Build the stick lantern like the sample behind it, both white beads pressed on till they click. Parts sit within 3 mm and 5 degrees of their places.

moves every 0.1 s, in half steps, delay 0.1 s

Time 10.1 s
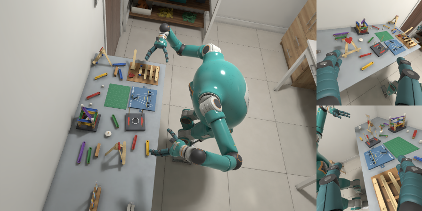C554 R541808560482541411409527531126t500425646i512574647m488574647e594842629 L544792397436554555557485581126t500575645i512426647m488426647e641801380

hold
R500494500e504488509 L500494500e494506499
R500480500e513464522 L502480499e483510497
R500462500501500502500e519440528 L503464500500500503500e478502496
R501448502e521426527 L503452500e477490494
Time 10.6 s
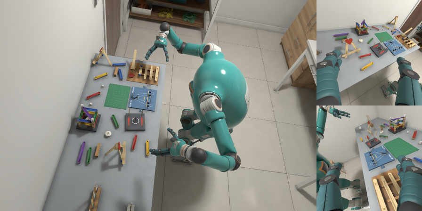C554 R541804560482542411409527531126t500425646i512574647m488574647e596835632 L545787397436554555557486581126t500575645i512426647m488426647e638802380

R501440502500500503500e519420523 L502442499e474480494
R500444500e519426516 L502444499500500500500e478474493
R502450499e519434509 L502450499501500502500e485472496
R503454500e518438505 L502454499e489470495
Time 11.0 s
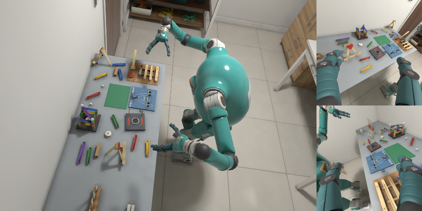C554 R541791560482541411408526530126t500425646i512574647m488574647e600819636 L545775396435553555558486581126t500575645i512426647m488426647e633797378

R501456502501502502500e519440503 L502456499e490470497
R500462500e520442501 L502462499e492470496
R500468500e520446498 L500464500e490472497
R498476501499500498500e523450494 L498470501499500498500e490474497
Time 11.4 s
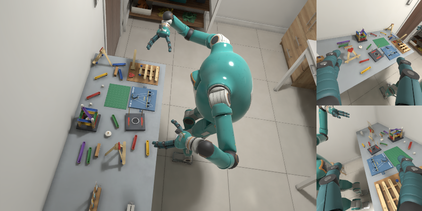C554 R541782560481541411408525531126t500425646i512574647m488574647e604806636 L545766396435552556558486580126t500575645i512426647m488426647e631790378

R496490501499500496500e523458491 L496486501498498497500e492480499
R496506501499500496500e515480494 L493502500498498497500e491494501
Re507498500
R498508501
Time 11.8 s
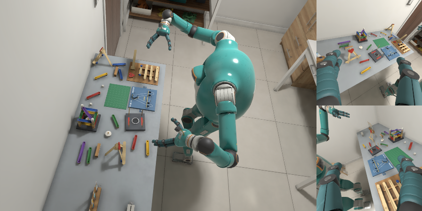C554 R541783560482541411409528531126t500425646i512574647m488574647e608801635 L544766397436554555557485581126t500575645i512426647m488426647e630788377

L503494500500500500500
hold
R502496499500500500500
B503503502
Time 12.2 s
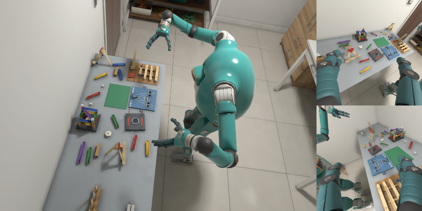C554 R541782560482541411409527531126t500425646i512574647m488574647e607801635 L544765397437555555557485581126t500575645i512426647m488426647e629788377

B507509505
B512515508
R495498496 B517519510
B521524512
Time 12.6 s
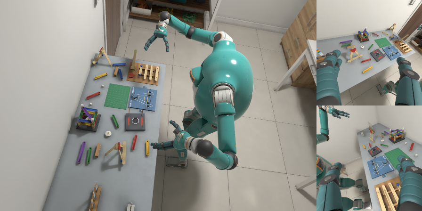C554 R534782554484541410408527529126t500425646i512574647m488574647e599801630 L541765390435555553555485582126t500575645i512426647m488426647e627788373

B524528514
B526531517
B528534518
B530536519
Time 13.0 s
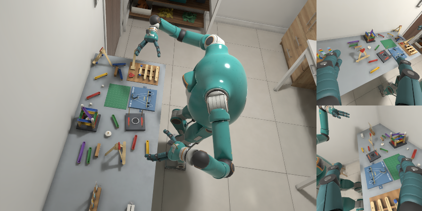C554 R519782538488541410407527524126t500425646i512574647m488574647e580801617 L534765375433555550551485585126t500575645i512426647m488426647e620788361

B531537519
B532537520
B531537520
B529536519
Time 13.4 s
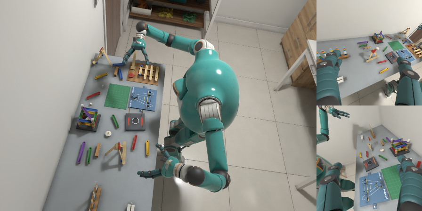C554 R501782517494541409406528519126t500425646i512574647m488574647e558801600 L526765355430555546546485588126t500575645i512426647m488426647e613788347

B528534518
B526530516
B523527514
B519523512
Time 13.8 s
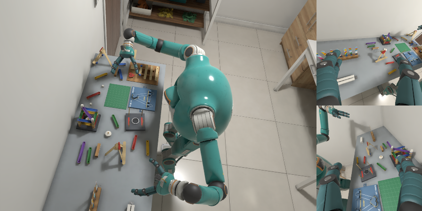C554 R487782499498541409405528514126t500425646i512574647m488574647e540801584 L520766338428555543542485590126t500575645i512426647m488426647e608788334

B515518510
L503498500 B511513507
B507507504
hold
